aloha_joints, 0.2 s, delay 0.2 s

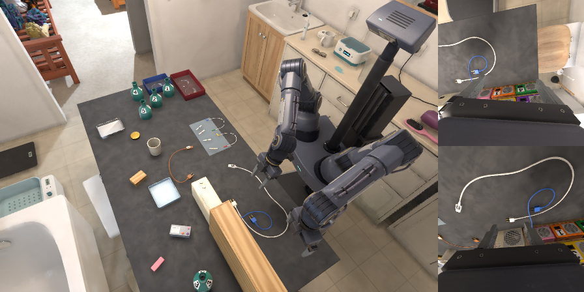R joints -39 49 15 83 -46 56 66, 462 151 148, 35 7 -93, -16 99 2, 58. L joints 18 15 -3 81 -18 78 -18, 435 432 220, 0 0 -100, 0 100 0, 110. Torso joints 462. Base. Camera 809 653 1093, -19 -60 -78, -96 26 4
[0.309, 0.259, -0.052, 1.412, -0.322, 1.355, -0.307, 1.00, -0.681, 0.854, 0.262, 1.456, -0.810, 0.974, 1.148, 0.53, 0.462, 0.000, 0.000, 0.000]

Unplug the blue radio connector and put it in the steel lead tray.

[0.309, 0.259, -0.052, 1.413, -0.321, 1.354, -0.307, 1.00, -0.738, 1.102, 0.199, 1.190, -0.976, 0.867, 1.157, 0.41, 0.463, 0.000, 0.000, 0.000]
